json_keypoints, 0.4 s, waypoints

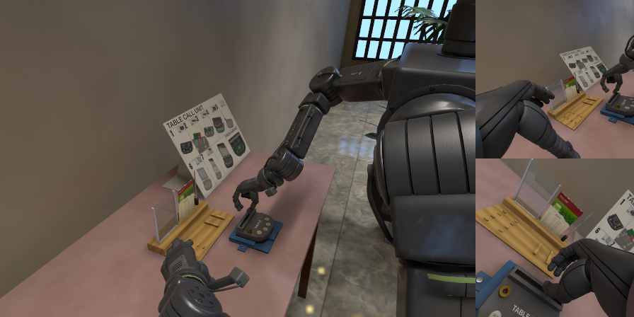R 445 -119 79, 6 5 -100, 100 4 6, 16, tips 13 27 103, 19 56 105, 5 55 104, -8 34 54, -18 33 49. L 379 196 182, 9 -61 -78, -86 35 -36, 81, tips 13 10 103, 18 -89 104, 3 -89 105, -11 -90 102, -24 -88 86. Base. Camera 121 520 630, 43 -77 -47, -88 -48 0
{"right": {"points": [438.0, -124.1, 198.4, 427.6, -119.4, 77.6, 463.2, -117.9, 79.9], "thumb": [13.2, 27.2, 103.0], "index": [19.4, 55.7, 104.7], "middle": [5.0, 55.3, 104.1], "ring": [-8.3, 33.7, 54.2], "little": [-17.9, 32.9, 48.9]}, "left": {"points": [369.1, 270.0, 275.9, 335.8, 213.6, 163.4, 422.8, 178.9, 200.1], "thumb": [12.6, 10.3, 103.3], "index": [17.7, -89.0, 104.3], "middle": [3.3, -89.5, 105.3], "ring": [-10.5, -90.1, 102.1], "little": [-23.7, -87.9, 85.7]}, "base": [0.0, 0.0, 0.000]}

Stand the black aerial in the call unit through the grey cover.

{"right": {"points": [491.3, -139.6, 304.9, 487.4, -114.4, 185.5, 530.9, -126.0, 190.2], "thumb": [12.7, 20.0, 104.4], "index": [20.0, 58.2, 105.5], "middle": [5.2, 58.4, 105.5], "ring": [-8.3, 33.4, 54.9], "little": [-17.7, 32.8, 49.9]}, "left": {"points": [369.0, 270.1, 275.5, 335.7, 213.7, 163.1, 422.7, 179.0, 199.7]}}
